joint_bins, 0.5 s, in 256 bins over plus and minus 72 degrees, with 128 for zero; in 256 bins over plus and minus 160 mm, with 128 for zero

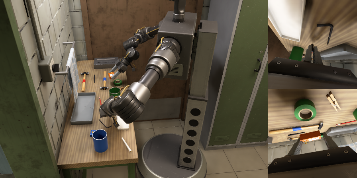R joints 54 29 -80 125 -54 -67 118, 481 -59 85, 64 36 -68, -49 87 0, 69. L joints 61 78 -105 124 -16 -7 56, 380 308 43, 34 -58 -74, 87 50 0, 7. Torso joints 757. Base. Camera -58 1333 971, 22 -80 -56, -97 -26 -1

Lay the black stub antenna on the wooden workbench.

128 128 128 128 128 128 128 137 128 126 121 123 135 131 124 0 128 128 128 128
